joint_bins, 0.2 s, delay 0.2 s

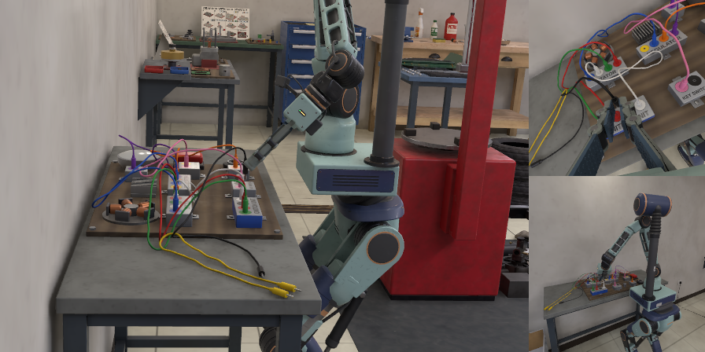R joints -45 13 40 127 -61 60 138, 266 344 144, 66 -4 -75, -19 -98 -11, 11. Torso joints 306. Base. Camera 440 2002 548, -12 -96 -25, -99 11 5

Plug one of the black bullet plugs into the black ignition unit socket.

128 136 130 129 120 131 138 0 128 128 128 128
